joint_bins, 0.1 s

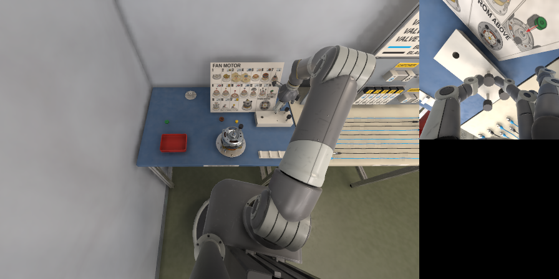R joints 12 55 5 77 -20 56 13, 710 -107 91, 0 0 -100, 83 -56 0, 19, tips 0 -23 175, 30 103 173, 0 19 178, -30 103 173. Torso joints 872. Base. Camera 3 170 872, 46 10 -88, 21 -98 0

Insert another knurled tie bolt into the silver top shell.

128 124 128 129 127 132 126 6 128 127 128 128 128 128 128 128 128 128 128 128 128 128 128 128
